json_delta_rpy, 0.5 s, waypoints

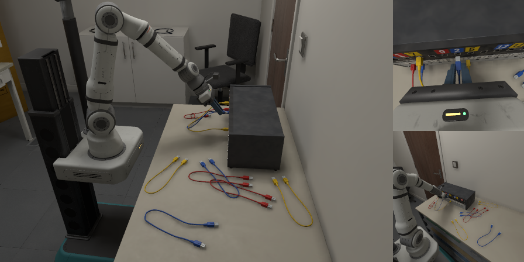R 543 163 119, 62 3 -79, 5 -100 1, 12. Base. Camera 629 -1067 745, -13 85 -51, 99 15 -1

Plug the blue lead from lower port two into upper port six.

{"arm": {"position": {"x": 9.1, "y": 1.3, "z": 0.1}, "rotation": {"roll": 0.5, "pitch": -2.2, "yaw": 0.0}, "grip": 0.00}}
